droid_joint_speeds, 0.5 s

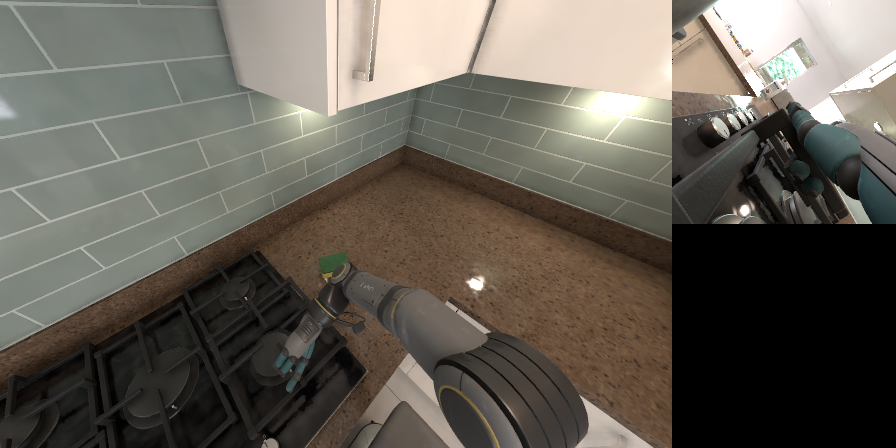R joints -62 31 10 99 -124 -86 38, 21 392 83, -50 10 -86, -86 -13 49, 0, tips 50 85 63, 18 41 67, 4 39 65. Torso joints 551. Base. Head 46 43. Camera -4 221 618, 51 53 -68, 72 -69 0

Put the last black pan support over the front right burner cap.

[-0.12, 0.25, -0.05, -0.04, 0.01, 0.10, -0.13, 1.00, 0.000, 0.000, 0.000, 0.000, 0.000, 0.000, 0.000, 0.000, 0.000, 0.001, 0.000, 0.000, 0.000, 0.00, 0.00]
